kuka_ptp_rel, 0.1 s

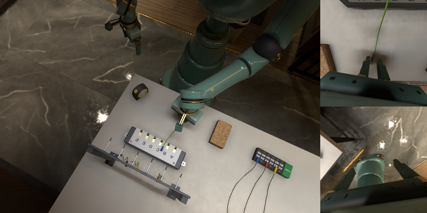R joints 66 19 -120 76 -124 57 -125, 390 -131 74, 0 0 -100, 0 -100 0, 110. L joints 10 10 -4 74 41 -99 51, 383 294 46, -1 0 -100, 33 -94 0, 20. Torso joints 540. Base. Camera 610 431 802, -21 -29 -93, -85 53 3

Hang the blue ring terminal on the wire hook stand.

R: PTP_REL {A1 -0.01, A2 -0.02, A3 0.01, A4 -0.05, A5 0.04, A6 0.00, A7 -0.05}
L: PTP_REL {A1 0.07, A2 0.02, A3 -0.06, A4 -0.27, A5 -0.08, A6 0.27, A7 -0.11}
